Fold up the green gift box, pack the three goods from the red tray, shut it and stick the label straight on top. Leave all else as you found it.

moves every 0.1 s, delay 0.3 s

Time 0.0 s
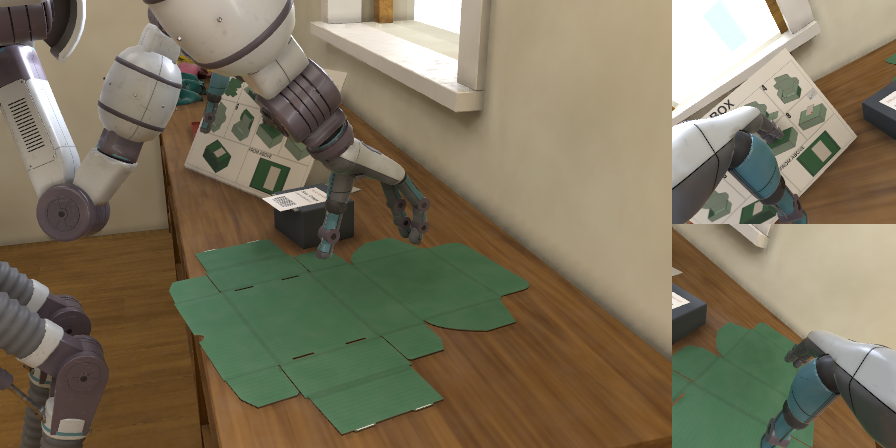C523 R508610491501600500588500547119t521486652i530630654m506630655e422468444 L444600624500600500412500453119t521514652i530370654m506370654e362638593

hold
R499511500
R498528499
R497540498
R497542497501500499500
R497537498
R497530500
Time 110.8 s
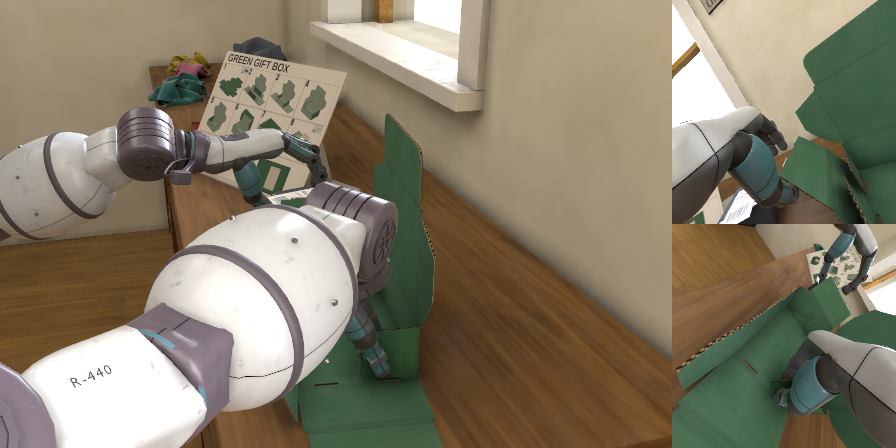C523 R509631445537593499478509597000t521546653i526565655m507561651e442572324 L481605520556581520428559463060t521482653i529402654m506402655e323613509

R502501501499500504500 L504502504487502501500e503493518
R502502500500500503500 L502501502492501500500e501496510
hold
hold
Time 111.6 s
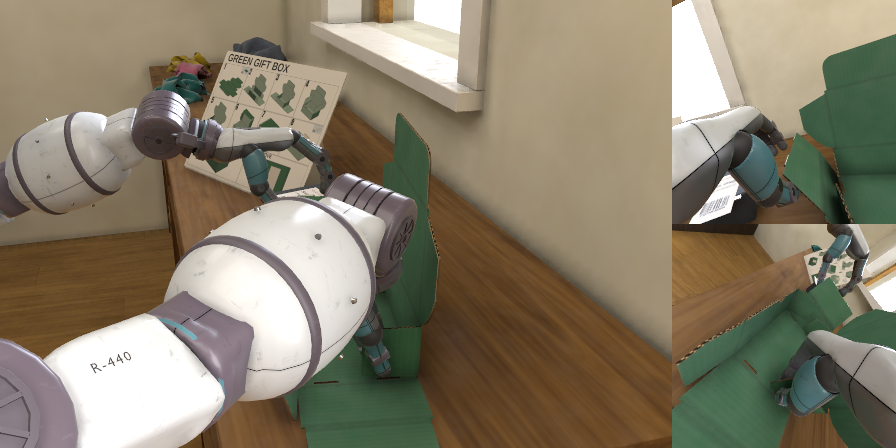C523 R509631445530595498478509597000t521546653i526565655m507561651e444571326 L484606521554583490423545454059t521482653i529402654m506402655e325609522

L506501496493499518500
R500503500 L506499494495500517500
L506499492497501516500t501500501
L506498490498502515500
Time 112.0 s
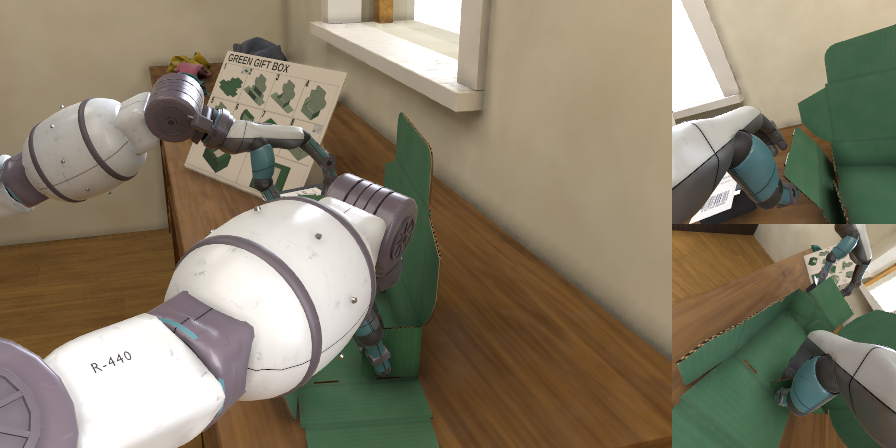C523 R509631445530595498478509597000t521546653i526565655m507561651e444571326 L484606521540591485418528451060t521482652i529402654m506402655e334607526

L505498490500503514500
L504499490503505510500
L504499491505507506500
L502500493507511502500
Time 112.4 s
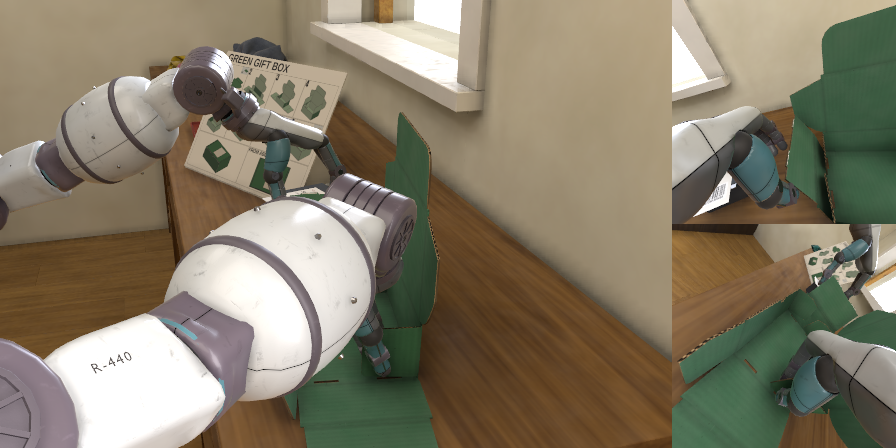C523 R509631445530595498478509597000t521546653i526565655m507561651e444571326 L486607518518596480413506450060t521483653i529402654m506402655e349604529

L501501495508514500500
Rt499527489i502480491m500491495 L501502496508516500500
L501502496509516499500
Ri499482492 L501502495508515499500
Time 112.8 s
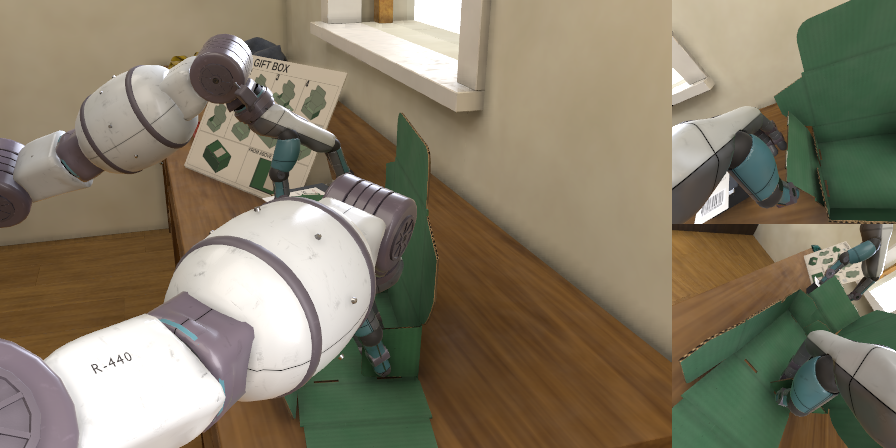C523 R509631445530595498478509597000t521546653i526565655m507561651e444571326 L487606514507599486408500460060t521482653i529402654m506402655e356601532

Ri494491496 L500503493507514499500i501500500
L500501491504513498500t499500500
Rt503529488i498487494 L500501489501511498500
L500500493500506498500
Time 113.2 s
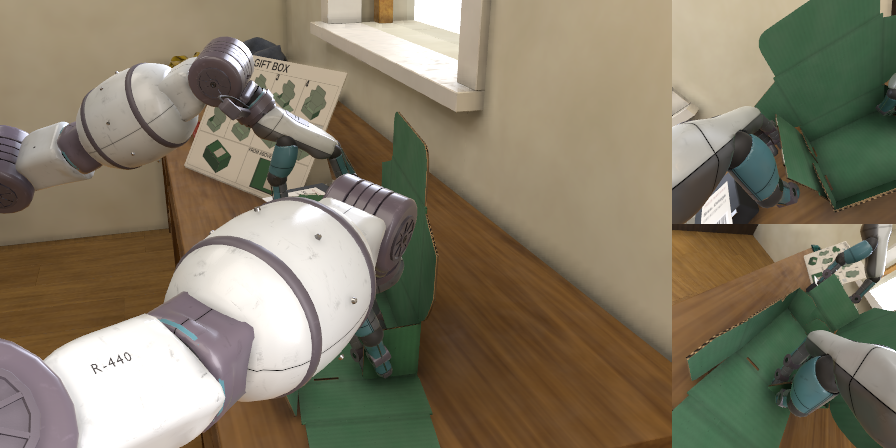C523 R509631445530595498478509597000t520545653i535562654m505562651e444571326 L487607513505600497402505482060t522482653i529402654m506402655e356597538

hold
Rt503528489i498485494m502490494
hold
L500501499t500502500i500499501m500498500
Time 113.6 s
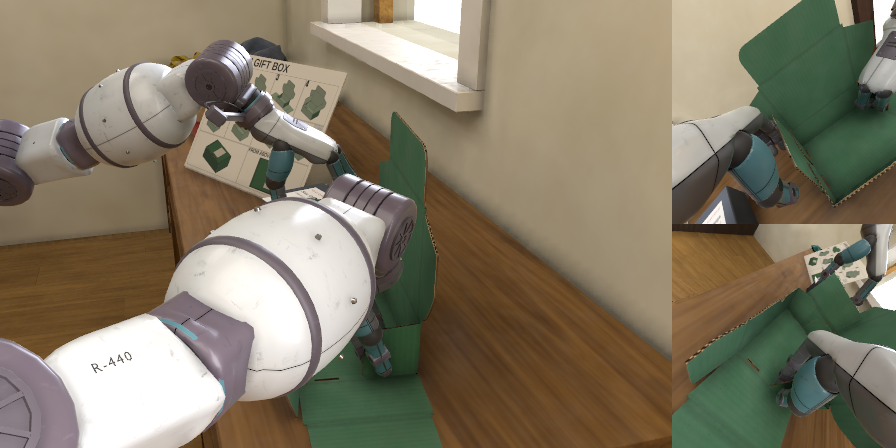C523 R509631445530595498478509597000t519546653i531564654m505562651e444571326 L487607509508600500400508497060t521482653i530402654m506402655e355596541

L495501494500499501500t500505500i500494501m500494500
Rt504528489i499485493m499489494 L490500488500499502500t500508500i500490500m500491500
L488500485500499502500t500510500i500487499m500490500
L490501484500498501500i500489499
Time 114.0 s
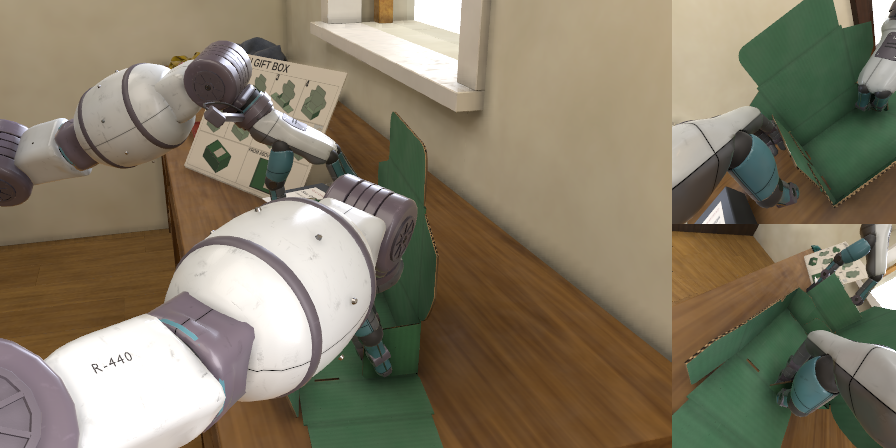C523 R509631445530596498478509597000t519546653i530564654m508562651e444571326 L487608509508600500400508497061t521483653i530401655m506402655e355596541

Rt506529489i501484493 L490502483i500492499
L491502483500499499500
L493501484500498493500i501499500e484507494
Rt506529488i498485493 L494501485501498486500e471510492
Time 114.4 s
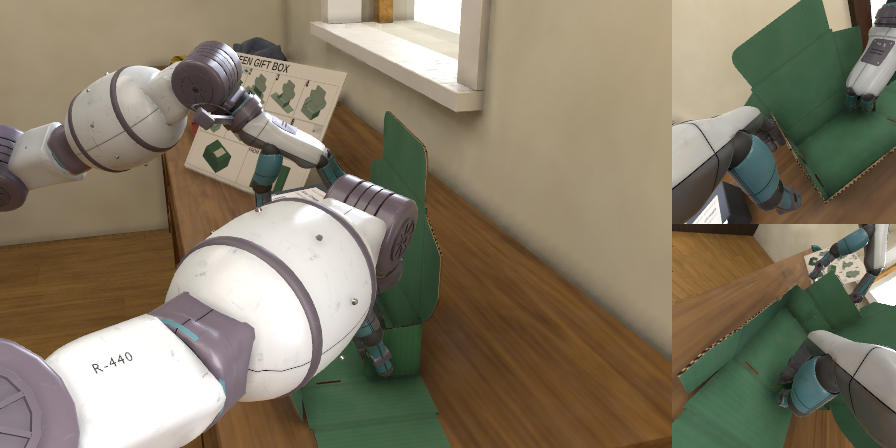C523 R509631445529596498478509597000t518546653i528564654m505562651e444571326 L482608503506600500400506495083t521493653i529388655m506391655e353598538

L493505489501499482500i502501500
L494509493501500481500i502502500
L494511496502500481500i502503500
L495511497502500481500
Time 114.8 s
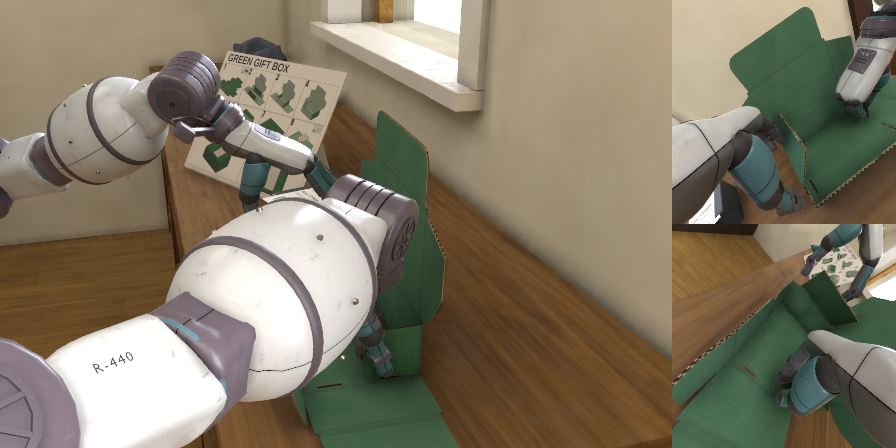C523 R509631445530596498478509597000t519545653i531563654m505561651e444571326 L479608497516599501402516492086t521494653i529385654m506390655e346601535

L495512497502501481500i502502501
L495513497502501481500i501502501
L501512497501500483500i501502501
Rt507529488 L508511497501500486500i501503500
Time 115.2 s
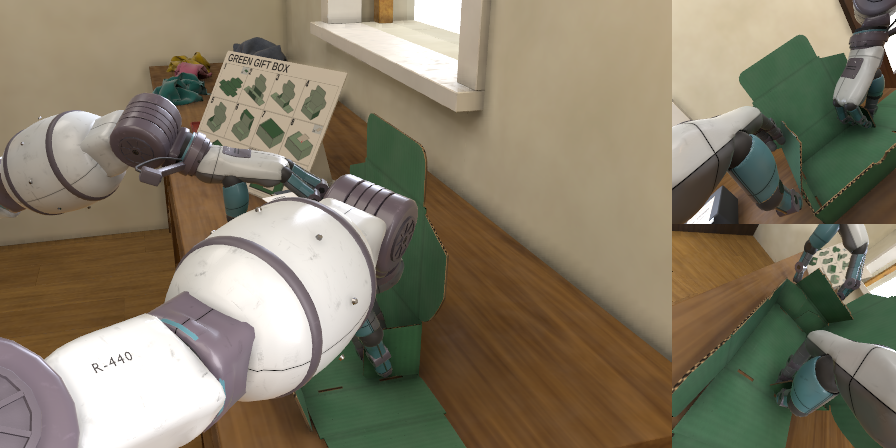C523 R509631445530596498478509597000t519546653i530564654m505562651e444571326 L478610495539592503408539492085t521494653i530388654m506390655e328606529

L514509497
L516507497501500500500t502500500i500501500
L513503498500500502500
Lt504498500
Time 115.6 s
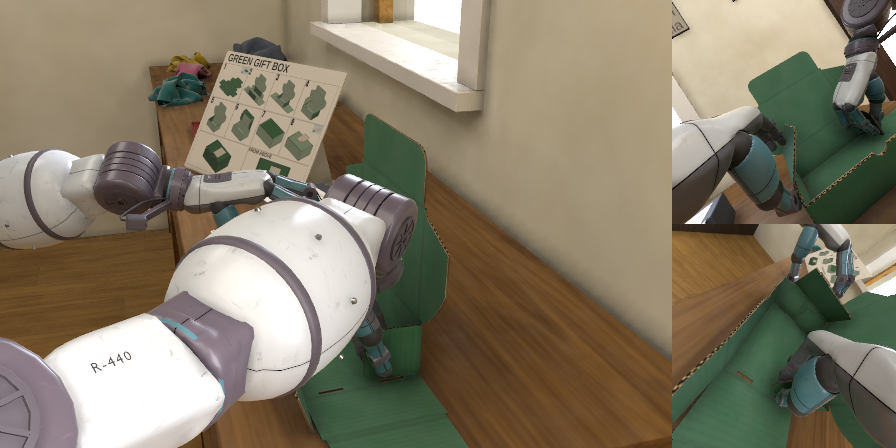C523 R509631445530595498478509597000t519546653i530564654m505562651e444571326 L478614494561579504421561493084t520494653i530389655m506390655e316610517

Lt505497501
L501502498t506496501
hold
R499503501 L502502500500503500500t506496501
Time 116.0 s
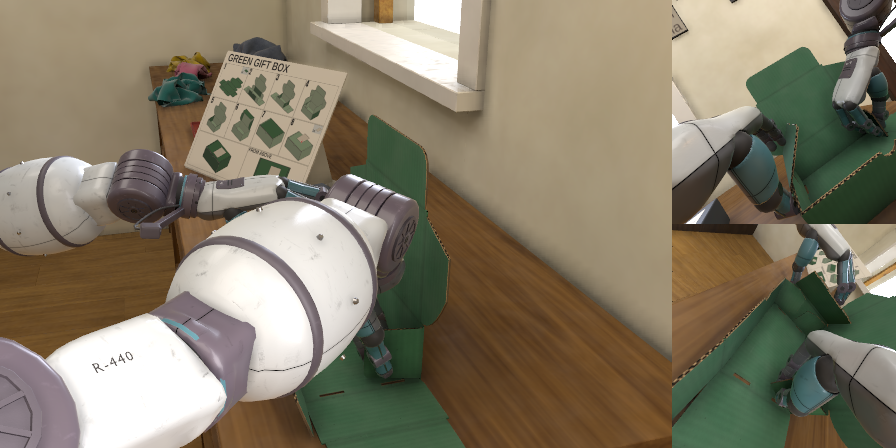C523 R509631445530595498478509597000t520545653i530565655m505560650e444571326 L483616493563578505422563494086t518497653i530390655m506390655e319611516

R499505501 L502502502500507500500t507496501
R499506501 L502502503499507500500t507495501
L502501501t503497500m500501500
Rt507529488i499482492 Lt499495500i500503500m500502500
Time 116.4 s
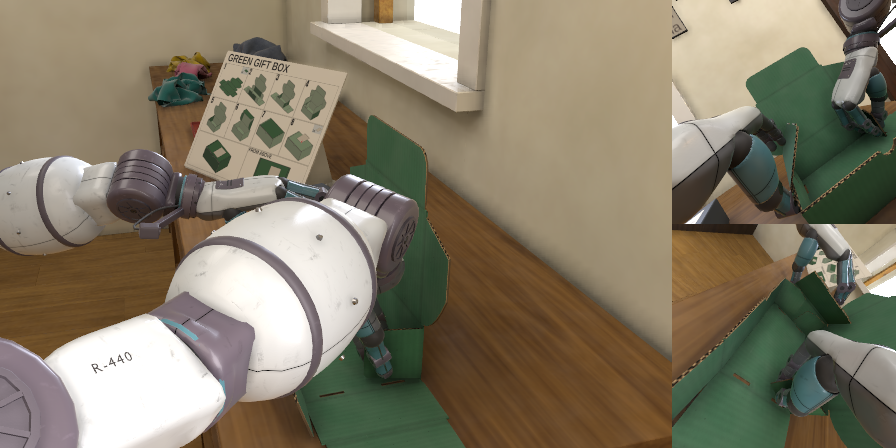C523 R509631445530595498479509597000t520545653i530565655m505560650e444571326 L483616493563578504422563495086t519496653i530390655m506390655e320610518

Lt499491500i500506500m500503500
Lt499491500
Lt500496500i501504500m500501500
Lt499503500i500499500
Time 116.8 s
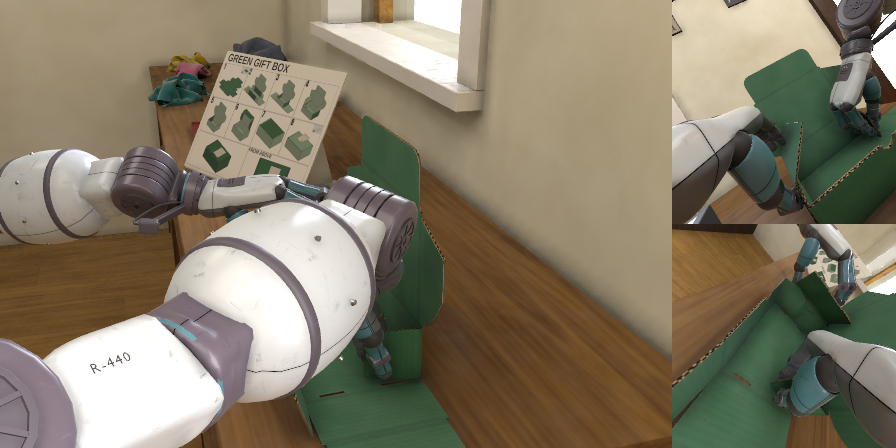C523 R509631445530595498479509597000t520545653i530565655m505560650e444572326 L483616494563578500422563500083t523494653i530390655m506390655e320607525

Lt498506502i500499500
Lt498513500
Lt497520497
Lt497523495i501500500
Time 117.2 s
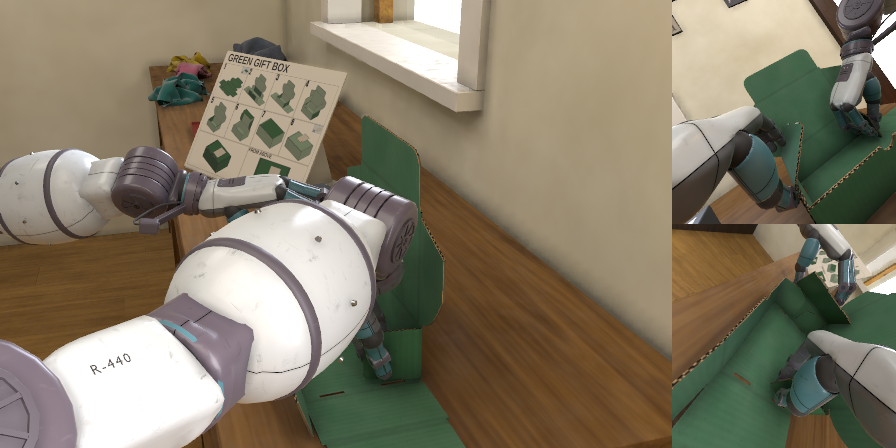C523 R509631445530595498479509597000t521545653i531565655m505559650e444572326 L483616493563578500422563499076t520489653i529392655m506392655e320607525

Lt497519495
Lt498515495
Lt499513494
Lt499511495
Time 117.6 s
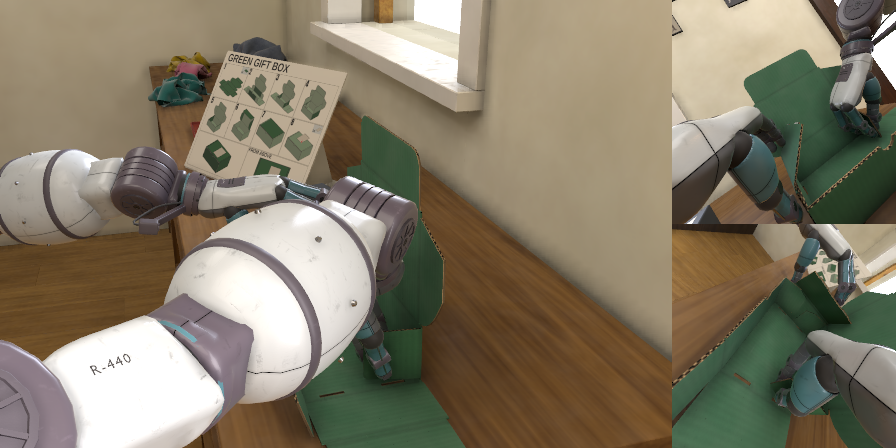C523 R509631445530595498479509597000t521545653i531565655m505559650e444572326 L483616493563578500422563499093t517506653i529391655m506392655e320607525

Lt499507496
Rt507530488i498481492
hold
hold
